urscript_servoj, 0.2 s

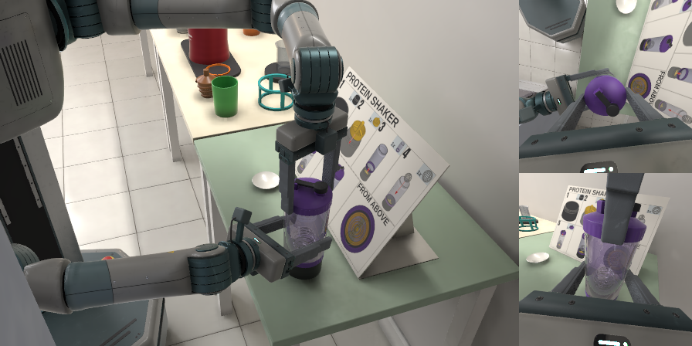R joints 55 -2 -61 58 -76 40 -64, 692 289 98, 9 95 -30, 100 -9 0, 85. L joints 94 40 -90 83 92 -92 -146, 692 281 200, 0 -1 -100, 16 99 -1, 93. Torso joints 666. Base. Camera 1112 -313 820, -53 58 -62, 74 67 -1
servoj([0.9539, -0.0264, -1.0673, 1.0204, -1.3275, 0.6932, -1.1181]) # right
rq_move(86) # right
servoj([1.6352, 0.6958, -1.5662, 1.4556, 1.6117, -1.6126, -2.5446]) # left
rq_move(70) # left
set_torso([0.666])
set_base([0.000, 0.000, 0.0000])

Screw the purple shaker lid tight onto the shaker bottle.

servoj([0.9581, -0.0336, -1.0567, 0.9973, -1.3084, 0.7245, -1.1472]) # right
rq_move(110) # right
servoj([1.6362, 0.6935, -1.5688, 1.4572, 1.6089, -1.6167, -2.5573]) # left
rq_move(32) # left
set_base([0.000, 0.000, -0.0002])
